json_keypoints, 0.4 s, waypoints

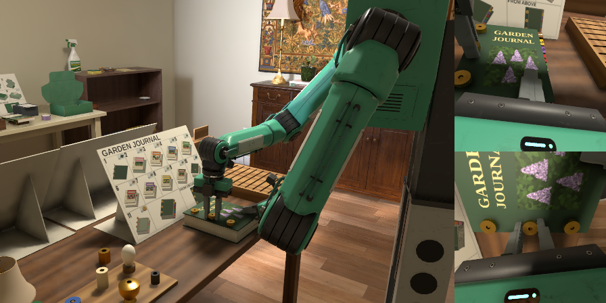R 484 35 62, 0 1 -100, -100 9 0, 24. L 391 -41 60, 83 -40 -39, -44 -90 -1, 0. Base. Camera 131 1123 612, 26 -92 -29, -96 -28 3
{"right": {"points": [483.7, 34.1, 182.3, 505.8, 33.5, 62.3, 462.2, 37.5, 62.3]}, "left": {"points": [291.1, 6.8, 106.9, 386.3, -50.2, 60.1, 395.1, -32.2, 60.2]}, "base": [0.0, 0.0, 0.000]}

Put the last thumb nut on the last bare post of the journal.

{"right": {"points": [485.0, 34.4, 180.5, 514.2, 33.4, 60.5, 455.7, 38.3, 60.5]}, "left": {"points": [291.9, 8.8, 97.3, 385.4, -47.0, 45.8, 394.1, -29.0, 46.0]}, "base": [0.0, 0.1, 0.000]}
